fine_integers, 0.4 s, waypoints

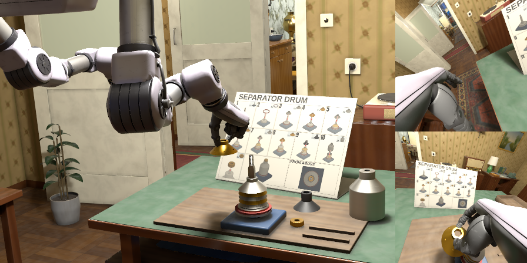R 344 -313 222, 27 26 -93, 64 -76 -3, 9, tips 13 29 124, 22 62 125, 5 43 65, -12 41 57, -27 39 52. L 635 26 224, 0 0 -100, -100 0 0, 96, tips 15 12 123, 26 -105 124, 5 -106 125, -16 -106 122, -40 -102 103. Base. Camera -1055 -567 575, 95 22 -22, 21 -98 -6
34370,-31266,22161,-27611,-10002,-5293,939,1340,2855,12360,2182,6241,12525,500,4347,6451,-1161,4131,5679,-2739,3861,5217,63546,2564,22379,-22236,22186,-8,9600,1503,1197,12309,2592,-10542,12444,500,-10619,12530,-1612,-10633,12168,-3972,-10202,10318,0,0,0

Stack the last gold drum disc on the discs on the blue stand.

31153,-38485,23346,-27639,-10052,-5233,0,1687,4381,11896,2086,4682,11919,500,4448,6267,-1164,4350,5536,-2722,3888,5129,63509,2530,22357,-22240,22188,2,9600,1500,1197,12309,2592,-10542,12444,500,-10618,12530,-1612,-10633,12168,-3972,-10201,10319,-7,-3,0
